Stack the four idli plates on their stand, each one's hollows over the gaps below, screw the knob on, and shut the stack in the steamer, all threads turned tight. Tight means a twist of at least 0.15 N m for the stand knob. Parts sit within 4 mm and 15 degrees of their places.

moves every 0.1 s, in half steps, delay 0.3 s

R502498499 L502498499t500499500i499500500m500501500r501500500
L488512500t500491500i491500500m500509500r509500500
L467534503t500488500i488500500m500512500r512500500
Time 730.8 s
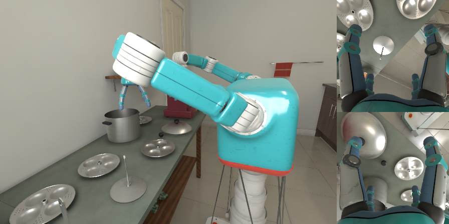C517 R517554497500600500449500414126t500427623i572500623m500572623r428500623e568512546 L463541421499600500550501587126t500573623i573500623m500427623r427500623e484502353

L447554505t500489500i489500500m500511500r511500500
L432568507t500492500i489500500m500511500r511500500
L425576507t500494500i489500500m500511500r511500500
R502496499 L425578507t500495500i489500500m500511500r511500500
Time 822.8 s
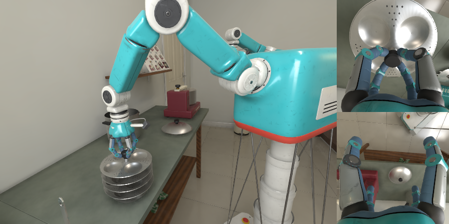C517 R596524522500600500411500455126t500427623i572500623m500572623r428500623e659502536 L457580389500600501564501423026t500520623i520500623m500480622r480500622e501474364

L500496500501616502500t500490495i484500492m500515493
L502496499501618502500i485500493m500513494
L502496499501620502500t500491496i486500494r512500495
L502496499501620502500
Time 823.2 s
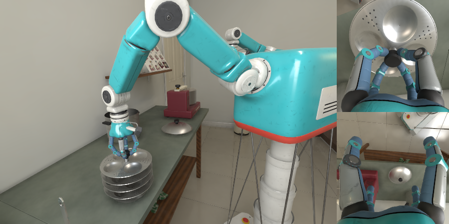C517 R596524522500600500411500455126t500427623i572500623m500572623r428500623e659502536 L457580389501600501502501400026t500520623i520500623m500480622r480500622e501475361

L503496501501620502500t500490496i485500493m500514494r513500494
L503496501501620502500
L502496499501620502500e503510485
L502496499502620503500
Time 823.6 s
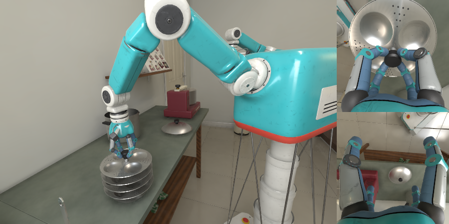C517 R596524522500600500411500455126t500427623i572500623m500572623r428500623e659502537 L457580389501600501424501435026t500520623i520500623m500480622r480500622e501477359

L502496499501620502500t500491496i486500494m500513494r512500495
L502496499501618502500
L502498499501620502500i487500494m500512495r511500495
L502496499501618502500t500492496i488500495m500511495
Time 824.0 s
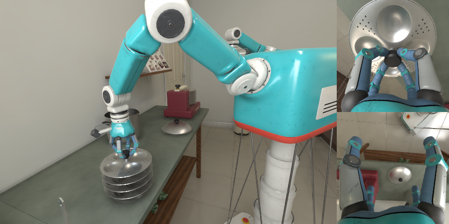C517 R596524522500600500411500455126t500427623i572500623m500572623r428500623e659502537 L457580389500600501402500519026t500520623i520500623m500480622r480500622e501479356

L502496499501620502500
L502498499501618502500
L502496499501620502500e503510489
L501496497501620502500t500491496i486500494m500512495r512500495
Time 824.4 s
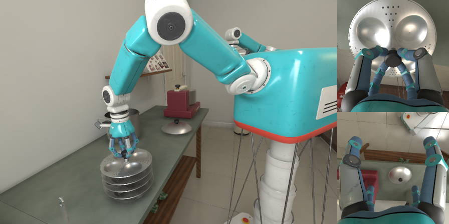C517 R596524522500600500411500455126t500427623i572500623m500572623r428500623e659502537 L457580389500600501452499588026t500520623i520500623m500480622r480500622e502480355

L501496497501620502500m500513494
L501496497501620502500t500490495r513500494
L501498497501618502500
L501496497501618502500
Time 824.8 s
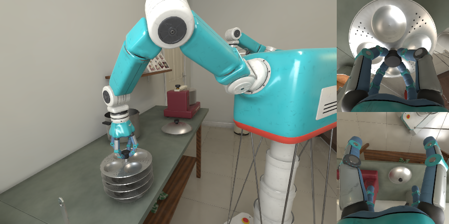C517 R596524522500600500411500455126t500427623i572500623m500572623r428500623e659502536 L457580389500600501538499592026t500520623i520500623m500480622r480500622e502481353

L501496497501620502500
L499496498501616502500t500492497i488500495m500510496r510500496e499510491
L500496500501594502500t500497499i496500499m500504499r504500499
L500496500501564502500t500501500i501500500m500499500r499500500
